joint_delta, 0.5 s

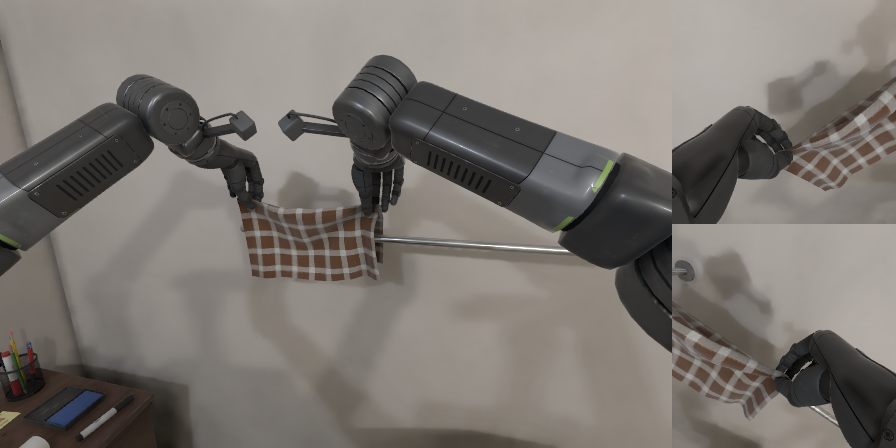R joints 122 6 -81 63 63 -86 58, 594 3 1433, 34 -2 -94, 94 -7 34, 0, tips 16 46 122, 21 61 124, 4 60 125, -13 57 122, -28 59 110. L joints 117 37 -76 69 77 -74 24, 620 223 1433, 33 -5 -94, -93 17 -33, 0, tips 16 -49 122, 21 -63 125, 4 -64 124, -12 -60 122, -27 -63 109. Torso joints 390. Base. Head 6 14. Camera 91 8 1537, 96 10 -25, 10 -100 0

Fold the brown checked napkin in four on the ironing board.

R516568506698513449598501t499502499i500499500m500500499r500500500l500501500 L507606513717484458625501t500499499i500500500m500500500r500499500l500500500 B500500500
